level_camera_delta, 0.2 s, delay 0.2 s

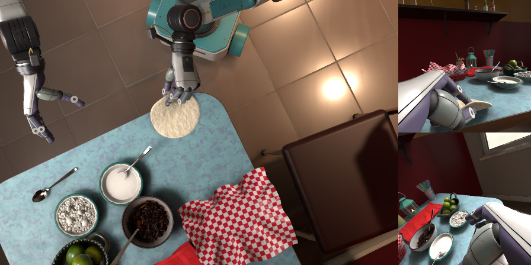R -325 1053 95, 69 52 -50, -64 13 -75, 93, tips 15 -10 122, 21 103 119, 4 105 123, -13 105 119, -28 101 98. L -84 1190 165, -42 67 -61, -46 42 78, 0, tips 20 -38 122, 21 -55 121, 7 -36 87, -9 -31 79, -18 -32 71. Camera 1971, 0 100 6, 100 0 0

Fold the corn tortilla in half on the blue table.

R500500500 L516484475531500518500t500499500i500501500m500500500r500500500l501500500
